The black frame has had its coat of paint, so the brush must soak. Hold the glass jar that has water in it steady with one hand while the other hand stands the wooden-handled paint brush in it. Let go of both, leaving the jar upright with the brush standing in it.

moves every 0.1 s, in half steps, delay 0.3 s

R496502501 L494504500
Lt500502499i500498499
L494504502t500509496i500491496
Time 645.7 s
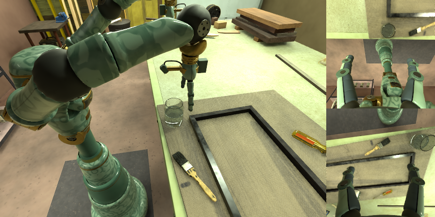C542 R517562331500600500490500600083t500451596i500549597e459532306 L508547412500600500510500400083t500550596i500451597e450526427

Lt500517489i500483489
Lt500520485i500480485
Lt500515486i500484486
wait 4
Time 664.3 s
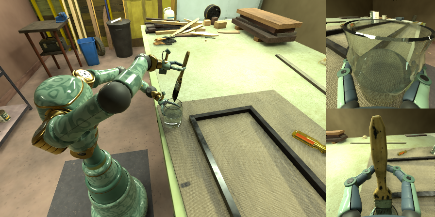C542 R522577401596521517517500402014t500487595i500512596e467564332 L512638401567517428427500432083t500557591i500453598e433622469

R494546495499500504500
R494558493499500504500
R496566493499500504500
R496570495500500506500
R497568497500500508500
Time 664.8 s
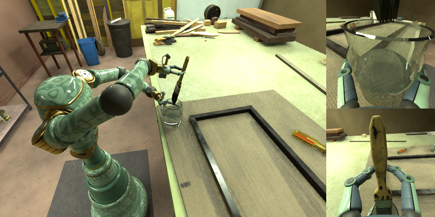C542 R522585401596523517518500402014t500487595i500512596e469568332 L512638401567517428427500432083t500557591i500453598e433622469

R498566499498500509500e509520508
R499564498498500509500
R499562498498500509500
R499558496498500509500t500528481i500462462
R499550496498500507500
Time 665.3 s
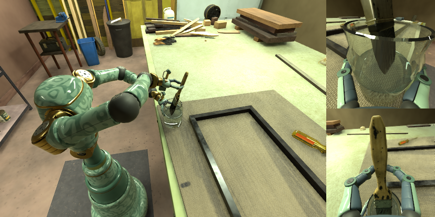C542 R522602400594530517518500402014t500487595i500512596e473575333 L512638401567517428427500432083t500557591i500453598e433622469

R499542498499500504500
R499532498
R497524497501500502500
R497514497
R498508499
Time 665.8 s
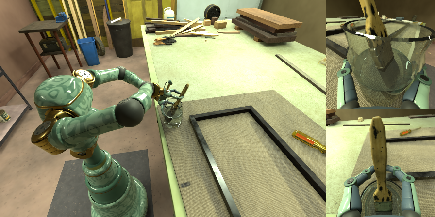C542 R522616400592536516518500402014t500487595i500512596e475582334 L512638401567517428427500432083t500557591i500453598e433622469

hold
hold
hold
R497502497t500516493i500475485
Rt500499500i500499500
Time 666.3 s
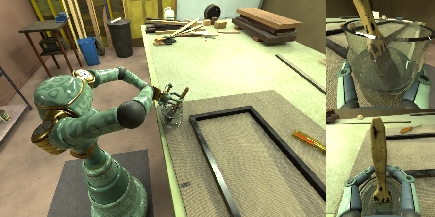C542 R522618401592536516518500402014t500487595i500512596e475583334 L512638401567517428427500432083t500557591i500453598e433622469

R497500497t500498500i500502500
R497500497t500497500i500504500
R494500495t500490500i500511500
R488498495t500475500i500526500
R479492494
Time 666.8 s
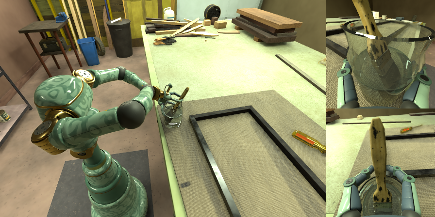C542 R522618400592536516518500402019t500484596i500514596e475582334 L512638401567517428427500432083t500557591i500453598e433622469

R467486493t500484500i500518500
R451478490
R438472487
R426468484e485460492
R420464484
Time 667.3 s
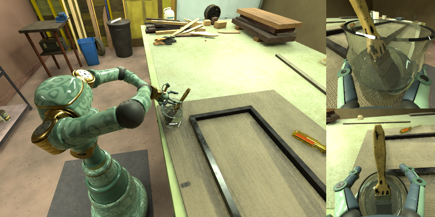C542 R517616400592536516518500402068t500460596i500539597e474580333 L512638401567517428427500432083t500557591i500453598e433622469

R426466484
R440472487
R457480490
R470490492
R486496496
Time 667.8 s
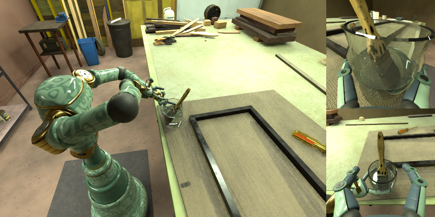C542 R498607396592536516518500402070t500459596i500540597e471571331 L512638401567517428427500432083t500557591i500453598e433622469

R495500497
hold
hold
Lt500493503i500511503
Lt500501500i500500501
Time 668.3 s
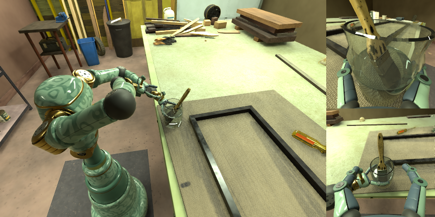C542 R493604395592536516518500402070t500459596i500540597e470569331 L512638401567517428427500432083t500557591i500453598e433622469

L496500501t500502499i500498499
Lt500504498i500496498
L496502501t500507495i500490494
L492502502t500515487i500477484
L484498511i500478484
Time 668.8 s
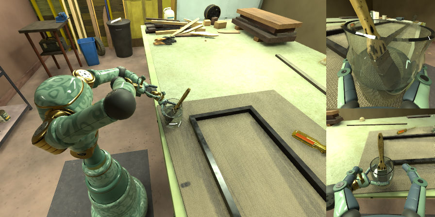C542 R493604395592536516518500402070t500459596i500540597e470569331 L512638401567517428427500432083t500559590i500451597e433622470

L475494522t500508492
L464492534t500502498
L455490545
L445490554
L440488558
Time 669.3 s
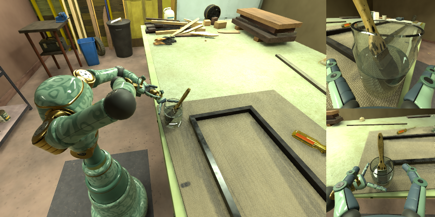C542 R493604395592536516518500402070t500459596i500540597e470569331 L508637405567517428427500432083t500574578i500428581e426622472

L445488554
L455490545e441488511
L467494531t500500501e458494506
L477498520e474494504
L488498510
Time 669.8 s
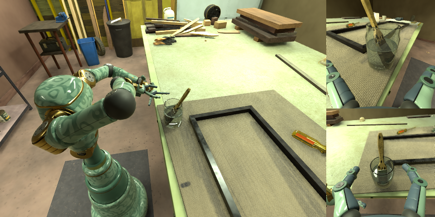C542 R493604395592536516518500402070t500459596i500540597e470569331 L495634420567517428427500432083t500574579i500427580e408620478

hold
L498502499
hold
hold
hold
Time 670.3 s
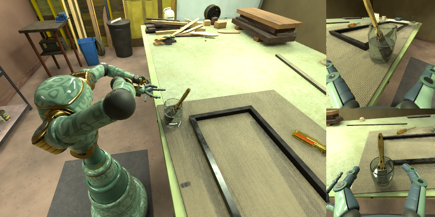C542 R493604395592536516518500402070t500459596i500540597e470570331 L491633424567517428427500432083t500572580i500427580e404619478

hold
hold
hold
hold
hold
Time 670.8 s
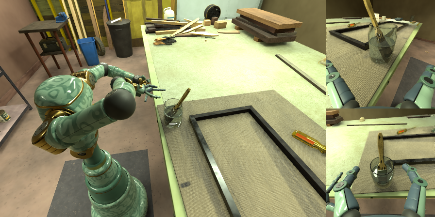C542 R493604395592536516518500402070t500459596i500540597e470570331 L491633424567517428427500432083t500572580i500427580e404619478

hold
hold
hold
hold
hold
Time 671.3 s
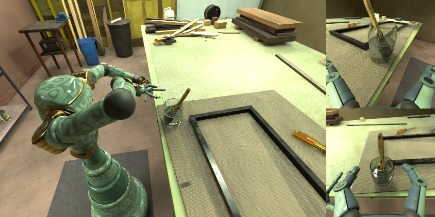C542 R493604395592536516518500402070t500459596i500540597e470570331 L491633424567517428427500432083t500572580i500427580e404619478

done
